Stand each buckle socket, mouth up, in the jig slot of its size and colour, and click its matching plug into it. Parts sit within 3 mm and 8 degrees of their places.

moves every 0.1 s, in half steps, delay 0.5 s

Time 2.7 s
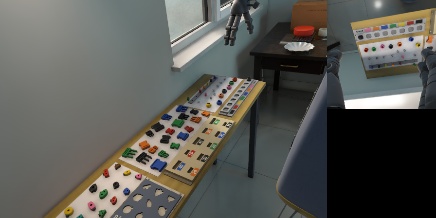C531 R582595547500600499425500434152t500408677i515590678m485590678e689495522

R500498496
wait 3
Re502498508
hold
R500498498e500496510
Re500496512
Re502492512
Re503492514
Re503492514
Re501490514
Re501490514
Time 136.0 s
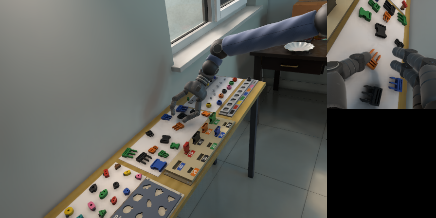C531 R496659484434559454425450544040t500468676i515531678m485530678e643567472

hold
hold
R500506496
R500514494
R500512494500498498500
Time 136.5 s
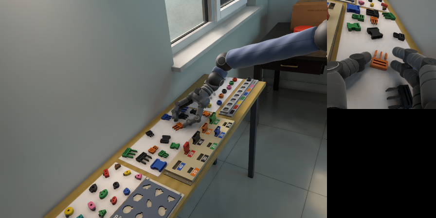C531 R497665484426545449436479574040t500468676i515531678m485530678e642580464

R500504496
R500500498
hold
hold
Rt500503501i500496500m500495500
Rt500504501i500495500m500494500
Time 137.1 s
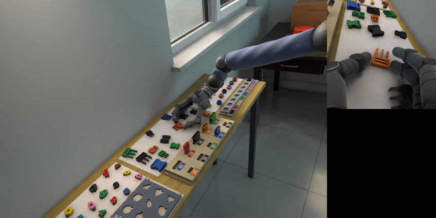C531 R496667483427545449436478574040t500468676i515531678m485530678e640580464

Rt500505500i500495500m500494500
Rt500501500i500495500m500499500
Rt500502499i500499500m500498499
Rt500505498i500499499m500495498
hold
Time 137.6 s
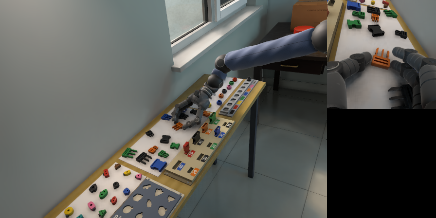C531 R496668483427545449435479573038t500469676i515530678m485529678e639580464

Rm500495499
hold
hold
R502496498
R502494498
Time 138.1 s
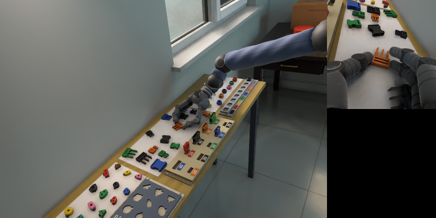C531 R496668483427545449435479573032t500472677i515525678m485527678e639580464

R500486496t500503500m500495499
R502476496504500502500
R510458492518496503500e535476513
R517442485534488505500
R527432479558478508500
R535432471576470509500
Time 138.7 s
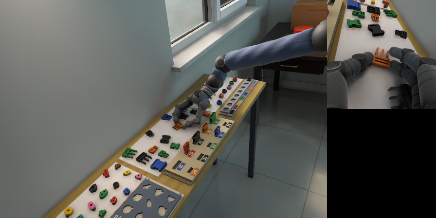C531 R496668483427546449435479573031t500473676i515524677m485527679e640580464

R539440467582464507500
R539452467584458503500
R539470467582454499500
R539484467580452497500
R539492465578448491500
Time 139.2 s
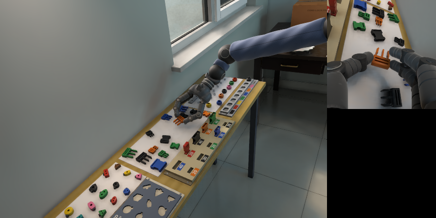C531 R500657481429555456431459559031t500472677i515524677m485527679e653572468

R539494465577446485500
R537494465575446481500
R539496465571444477500m500494499
R537496469567446471500
R533498471559450470500
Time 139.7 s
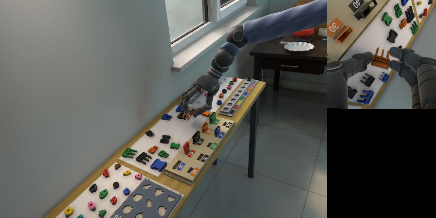C531 R511647473440578483424437484031t500472677i515524677m485527679e668554474

R523496477543462476500t500504499
R513498483527476483500
R506504490514490491500
R502510496504498496500
R502508498t500503499m500495498
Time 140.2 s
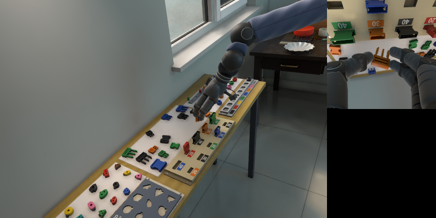C531 R522646466455588514444485418031t500472677i515524677m485527679e666549476

R500506498e500496502
hold
hold
R500496496
hold
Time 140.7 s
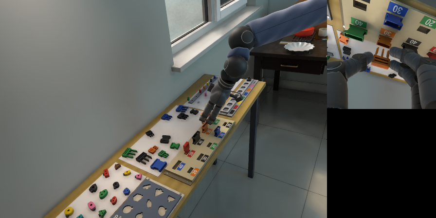C531 R526647463462589527462512408031t500472677i515524677m485527679e661551476

Rt500504499i500499500m500494499
R500500496502500498500t500506498i500498500m500493498
R500504496
R500508496502500498500t500506498i500498500m500492498
R500508496
R500506496
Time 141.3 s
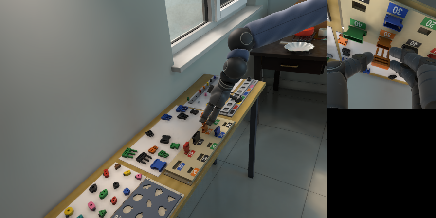C531 R526649463463589527462511408031t500472677i515524677m485527678e661551477

R502506498
R502506498
R500508498
R500508498
R500508498
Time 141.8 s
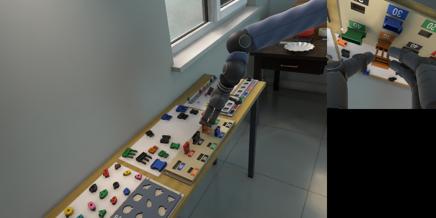C531 R526651463464589528462513408029t500473676i515522677m485527678e659553476

R500508496
R502508496
R502508498
R500508498
R500508496
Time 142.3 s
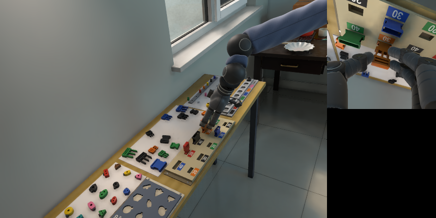C531 R526654463464589528462513408029t500473676i515522677m485527678e659554476

R500506496
R500506498
R500508498
R500496498t500507498i500499499m500490497
Rt500509498i500498499
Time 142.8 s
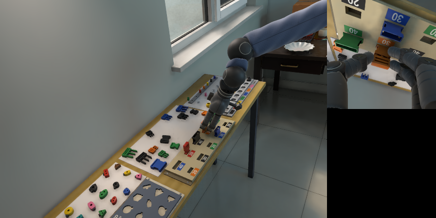C531 R526657463464589528462513409029t500473676i515522677m485527678e659555475

hold
Rt500508498
hold
hold
R500500496t500506499i500501501m500491498
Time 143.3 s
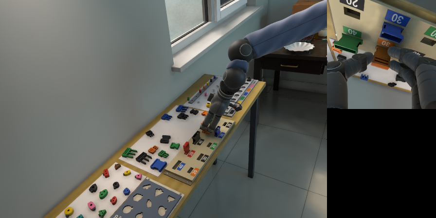C531 R526658463464589528462513409028t500473676i515521677m485527678e660556475

R500504496t500505499i500502501
Rt500506498i500501500
Rt500508498i500499500m500491498
Rt500510497i500498499m500490497
Rt500511497i500497499m500489497
Rt500509497m500491497
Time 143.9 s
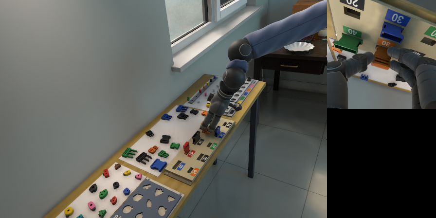C531 R526658463464589528462513409028t500473677i515520676m485527678e660556475

R500500496t500503499i500501500m500497499
R500498496t500499500i500503501m500501500
Rt500497500i500504501m500502500
R500496496t500499500m500501500
R500486496t500499500i500503500m500502500
R498474496502498498500t500494500i500509500m500506500
R482460495506484494500t500492500i500511501m500508500
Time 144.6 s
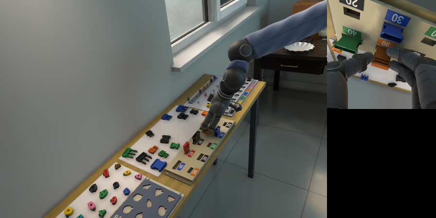C531 R526658463464589528462513409028t500473677i515519676m485527678e660556475

R462452491512464488500t500494500i500510501m500505500
R436454488519442477500
R413460485525424471500
R403472482527412469500
R401486482529408469500e386496504
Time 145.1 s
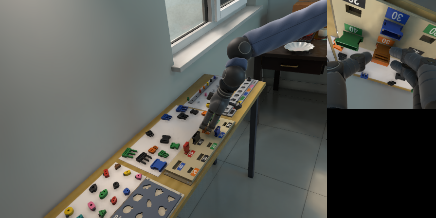C531 R525655462464589528464514408040t500467677i515527677m485532678e659555475

R403494480529408471500i500501500
R403496482527408473500
R405500482525408475500
R407504484525410475500
R409512481523412477500
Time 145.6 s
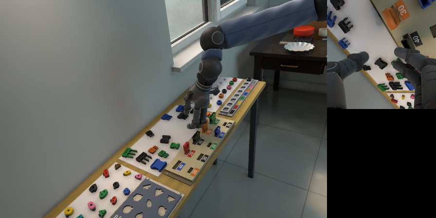C531 R504646459467591524532534412049t500463677i515535678m485535678e637555477

R409520481521412479500
R411524481521412481500
R411526481521414481500
R411526481519414481500
R411526481519412483500
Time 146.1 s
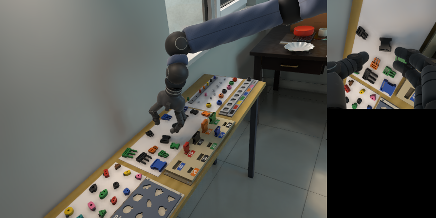C531 R478648455471594520592533479050t500463677i515535678m485535678e607553475

R411526481517412485500
R413526481517412485500
R423520485516422487500
R446512488512444492500
R470506493506468496500
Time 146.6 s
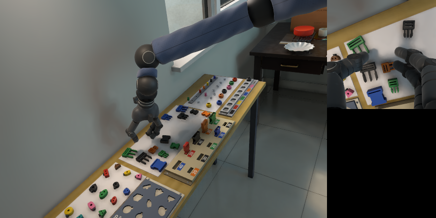C531 R454656450475596515580512559050t500463677i515535678m485535678e580549468

R488500496502486500500
hold
hold
hold
hold
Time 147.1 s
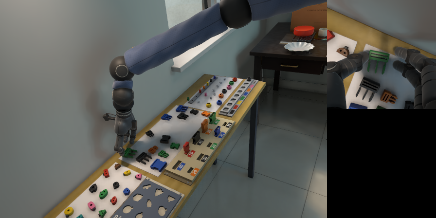C531 R434662447478597511526495596050t500463677i515535678m485535678e556542456

R502508494
R502518494502502502500
R502520494
R500512496
R500506498
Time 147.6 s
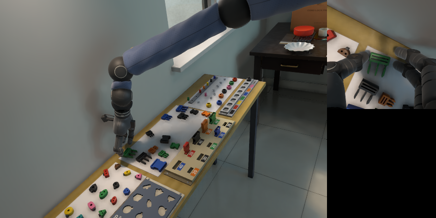C531 R433662446477597511522494597050t500463677i515535678m485535678e554542455

R500504498
hold
hold
Rt500504500i500497500m500496500
Rt500505500i500496500m500495500
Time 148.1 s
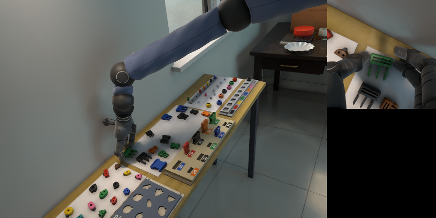C531 R433667446476596512523494597050t500463677i515535678m485535678e554544454

Ri500496500m500495500
Rt500501500i500496500m500499500
Rt500499500i500496501
Rt500501500i500500501
Rt500504499i500500499m500497499
Rt500505499i500499499
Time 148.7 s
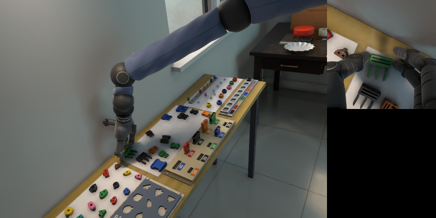C531 R433667446476596511523494597045t500465677i515533678m485533678e554545454

Rm500496499
hold
hold
R502498498
R502496498
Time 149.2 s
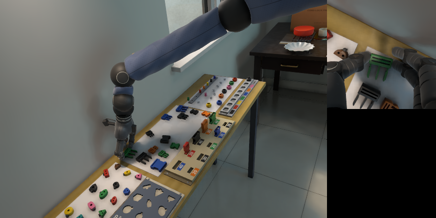C531 R433667446476596511523494597042t500466676i515530678m485532678e554545454

R502488498
R506478500500504498500
R522458507498516498500
R541444516496530496500
R569438529492552494500
R592442539492570494500
R606454546494578492500
R608468548494582492500e543492528
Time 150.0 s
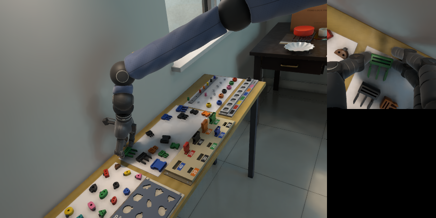C531 R433665446477597512525494597041t500467676i515529677m485533678e554544455

R606490548496584492500e531470527
R608512550500586492500e519448525
R608534548504586494500e511444522
R606548548508584494500e505452514
R602554546510578496500e502470508
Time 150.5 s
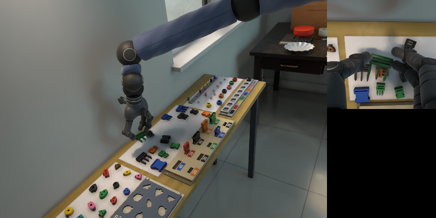C531 R453651455487598515569498573041t500467676i515529677m485533678e567540464

R592550543510570498500e512500506
R569540531508552498500
R543526518506534498500
R520510505504516498500
hold
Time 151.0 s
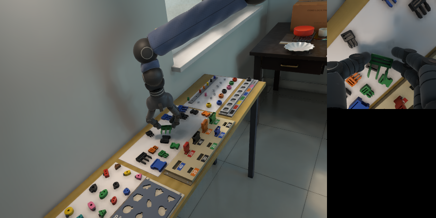C531 R482657469505598519600494502041t500467676i515529677m485533678e575528472

hold
hold
R500496498500500500500t500502500
Rt500501500m500499500
R500494498t500499500i500501500m500501500e494496498
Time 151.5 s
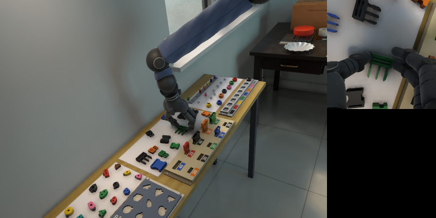C531 R499667477515597521592494460041t500467676i515529677m485533678e578530473

R500492498500502502500t500498500i500503500m500502500e492486500
R500482498498510506500t500497500i500504500m500503500e500476506
R502474496494524510500t500496500i500505500m500504500e516482511
R504458498491546518500i500506500m500503500
R504446498485566525500t500499500i500503501m500499500
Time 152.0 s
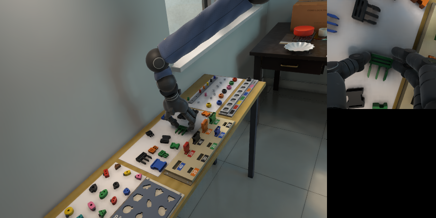C531 R499667477516597521592494460041t500467677i515529677m485533678e578530473

R504438500477580525500m500499500
R502440500473586523500
R502450500469590519500
R502464500467590515500
R502480500462588511500e572530507
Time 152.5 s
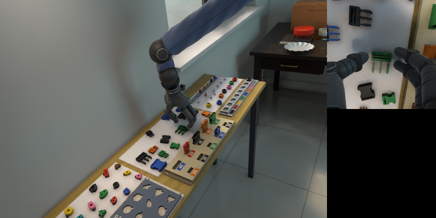C531 R499660477510599513579501438051t500462677i515535678m485537678e583525476

R502492500458588508500e562534504
R504500502454586502500
R506506500452584496500
R504514500448582492500
R504524500446580488500
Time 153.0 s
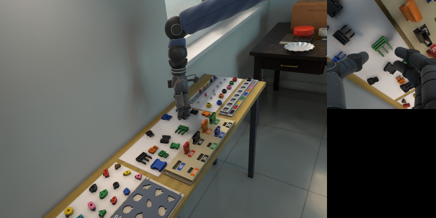C531 R498648477491599486509487401051t500463677i515536678m485536678e607527483

R504532500443576484500
R504536500441572480500
R502540500437568474500
R502540498435564472500
R502536498437556470500
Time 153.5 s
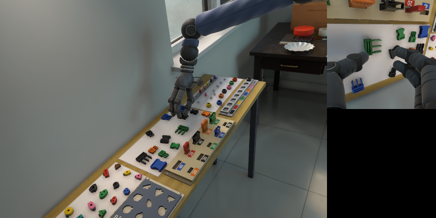C531 R498650477472587459438451439051t500463677i515535678m485536678e621538483

R504532498441548472500
R500522496455534478500
R502512496473520485500
R502502496488508492500
hold
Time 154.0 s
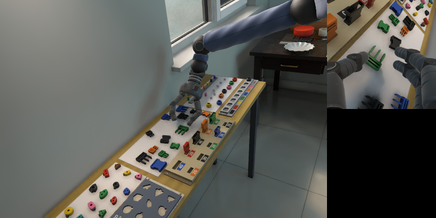C531 R499660477457565438411459519051t500463677i515535678m485536678e623556477

R500496496
hold
hold
hold
hold
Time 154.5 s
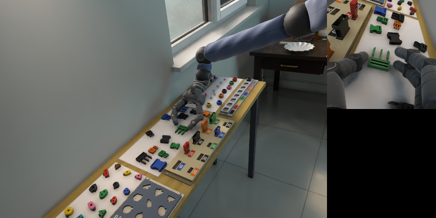C531 R499664477451553431414483548051t500463677i515535678m485536678e616565471

R502496494
hold
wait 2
R504506496500502500500
R506516494
R506514494e488500496
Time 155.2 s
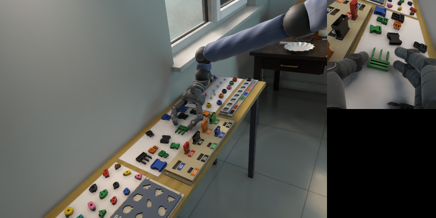C531 R499664477451553431414483548051t500463677i515535678m485536678e616565471

R502504496e486496499
R500500498
R500500496
hold
Rt500504500i500495500m500496500
Rt500505500i500494500m500495500
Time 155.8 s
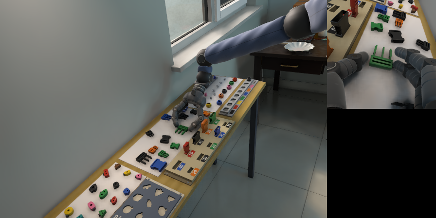C531 R499667477451553431414483548050t500463677i515535678m485536678e616566471

Ri500494500m500495500
Rt500505500i500495500m500495500
Rt500502499i500499499m500498499
Rt500504499i500498499m500496499
hold
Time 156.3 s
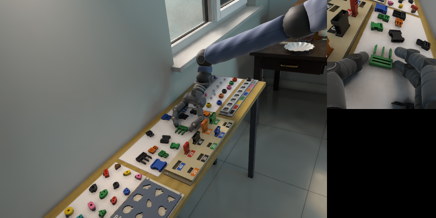C531 R499667477451553431414483548049t500463676i515534678m485535678e615565471

Rt500505499i500498499m500494499
Ri500498500
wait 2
R502488496502500500500
R504476496504500502500
R510454496512496506500
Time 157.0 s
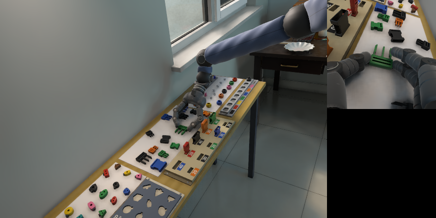C531 R499668477451553431414483548039t500468676i515526677m485533678e616565471

R520438497524492511500
R532430497541486516500
R540432496553480520500
R544434496561476522500
R546442496565472522500
R546458496567468517500
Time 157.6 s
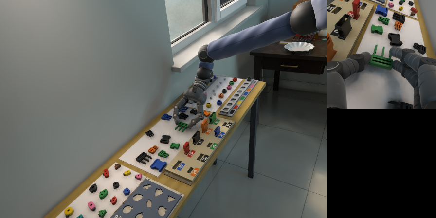C531 R500661477450556434414477545039t500468676i515526677m485533678e622564473

R546478496567466513500
R546490496564464512500
R546494496564464508500
R546494494564464504500
R548496492566462499500e538466499
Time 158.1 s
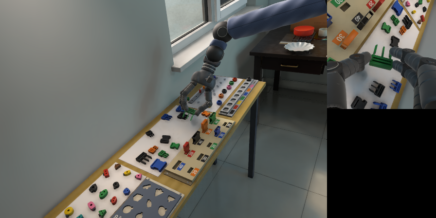C531 R512646477450576459416446504039t500468676i515526677m485533678e653550478

R546496494566462495500
R544496496564462492500
R544498496560464488500
R540498494556466486500
R530498495542476488500
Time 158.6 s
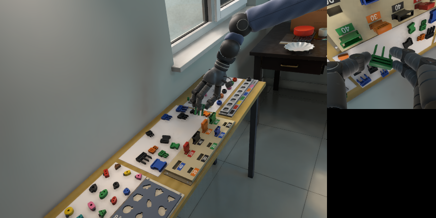C531 R524644478452587493429456445039t500468676i515526677m485533678e669538479

R520498495526486493500
R508502498514492495500
R502506498
R500508498
R500506498
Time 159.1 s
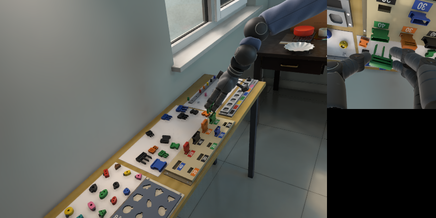C531 R536644478456586526453503412039t500468676i515526677m485533678e676533478

hold
hold
R502498498
hold
hold
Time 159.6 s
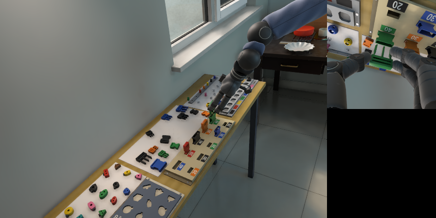C531 R537646479457585531458512410039t500468676i515526677m485533678e677534478

hold
R500496498
hold
R500496498
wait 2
R500498498t500507498i500497499m500491498
R498502498t500512497i500493498m500487497
R498506498500502500500t500513497i500493498m500486497
R500506496t500508498i500498499m500488497
